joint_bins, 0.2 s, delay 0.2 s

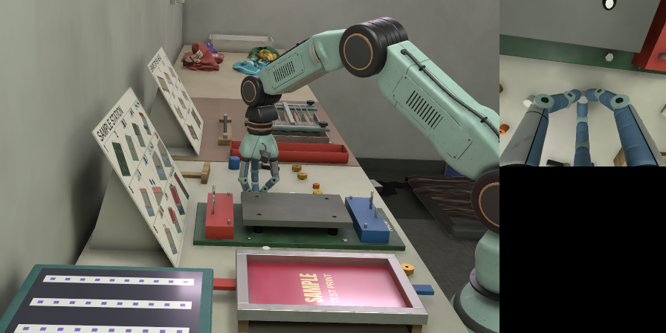R joints 49 43 71 9 61 -30, 382 -465 24, 0 1 -100, 92 -39 -1, 9, tips 0 -12 146, 11 6 146, -12 6 146. Torso joints 208. Base. Camera 475 1034 561, -5 -95 -30, -100 3 5

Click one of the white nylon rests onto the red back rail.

120 123 126 127 134 164 0 128 128 128 128 128 128 128 128 128 128 128 128 128
